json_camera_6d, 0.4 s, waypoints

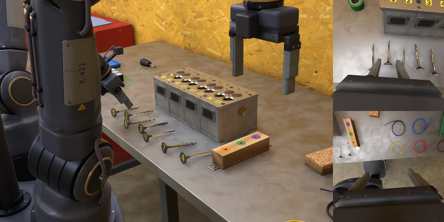R 163 -58 717, 7 91 40, 54 30 -78, 110. L -133 -30 1340, 49 66 57, 52 31 -80, 42. Camera 1416, -7 -91 -40
{"right": {"position": [0.163, -0.058, 0.717], "rotation": [0.838, -0.269, 0.475, 0.542, 0.303, -0.784], "gripper": 0.110}, "left": {"position": [-0.133, -0.030, 1.340], "rotation": [0.699, -0.689, 0.191, 0.522, 0.308, -0.796], "gripper": 0.042}}

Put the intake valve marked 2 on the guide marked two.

{"right": {"position": [0.163, -0.058, 0.717], "rotation": [0.838, -0.270, 0.474, 0.542, 0.303, -0.784], "gripper": 0.110}, "left": {"position": [-0.133, -0.022, 1.342], "rotation": [0.695, -0.691, 0.199, 0.530, 0.305, -0.791], "gripper": 0.042}}
